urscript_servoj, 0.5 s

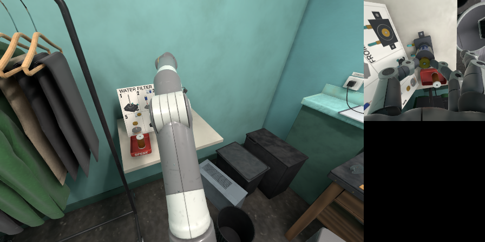R joints 22 33 -16 59 -27 109 143, 606 -319 160, 0 0 -100, -84 55 0, 24, tips 0 -24 176, 30 95 176, 0 23 178, -30 95 177. Torso joints 561. Base. Head -41 33. Camera 8 99 600, 63 -54 -55, -65 -76 0
servoj([0.3768, 0.5716, -0.2751, 1.0254, -0.4649, 1.9032, 2.5006])
rq_move(214)
set_thumb([0.000, -0.024, 0.176])
set_index([0.030, 0.095, 0.176])
set_middle([0.000, 0.023, 0.178])
set_ring([-0.030, 0.095, 0.177])
set_torso([0.561])
set_base([0.000, 0.000, 0.0000])
set_head([-0.7092, 0.5847])

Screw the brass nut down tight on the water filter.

servoj([0.3755, 0.5715, -0.2790, 1.0254, -0.4608, 1.9047, 2.5216])
rq_move(199)
set_thumb([0.000, -0.029, 0.176])
set_index([0.030, 0.100, 0.173])
set_middle([0.000, 0.026, 0.178])
set_ring([-0.030, 0.100, 0.174])
set_base([0.000, 0.000, -0.0003])
set_head([-0.7068, 0.5845])
